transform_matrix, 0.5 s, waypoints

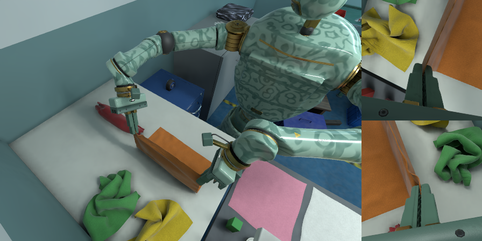R 688 -305 926, 39 45 -80, 92 -16 35, 2. L 685 -25 927, 41 -31 -86, -91 -17 -38, 2. Base. Camera 854 4 1405, -50 -34 -79, -61 79 4
right matrix: -0.029 0.922 0.386 0.688 0.878 -0.161 0.452 -0.305 0.478 0.352 -0.804 0.926; gripper: 0.002
left matrix: 0.029 -0.911 0.412 0.685 -0.937 -0.168 -0.307 -0.025 0.349 -0.377 -0.858 0.927; gripper: 0.002
base: 0.000 0.000 0.000

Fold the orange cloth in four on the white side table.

right matrix: -0.026 0.859 0.511 0.643 0.902 -0.201 0.383 -0.304 0.431 0.471 -0.770 0.884; gripper: 0.003
left matrix: 0.026 -0.842 0.538 0.644 -0.942 -0.201 -0.269 -0.025 0.335 -0.500 -0.799 0.884; gripper: 0.003
